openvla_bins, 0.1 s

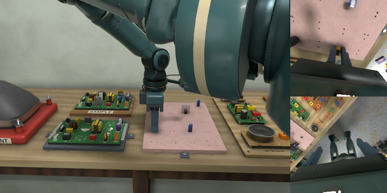R 474 -163 415, 0 93 36, 83 20 -52, 110. L 29 90 750, 1 93 36, -5 36 -93, 16. Base. Camera 372, 0 -93 -36

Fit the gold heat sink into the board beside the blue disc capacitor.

128 128 128 128 128 128 255 125 121 126 128 128 128 25 128 128 128
